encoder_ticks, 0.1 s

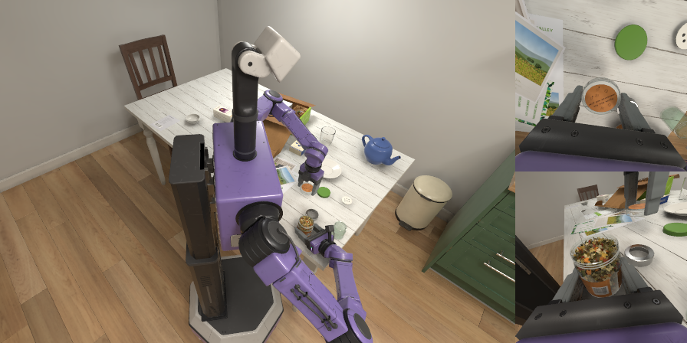R joints 54 46 80 103 137 48 -126, 302 13 26, -35 89 -28, 93 37 1, 63. L joints 73 62 87 132 42 99 79, 354 185 79, 0 0 -100, 61 -79 0, 65. Torso joints 734. Base. Camera -16 -579 966, 13 70 -70, 99 -14 4
2659,2569,2955,3218,3610,2591,619,63,2880,2759,3040,3555,2526,3175,2944,65,734,0,0,2048

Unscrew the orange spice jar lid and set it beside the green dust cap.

2659,2569,2955,3218,3610,2593,617,51,2855,2785,2986,3509,2514,3083,2775,53,734,0,0,2048
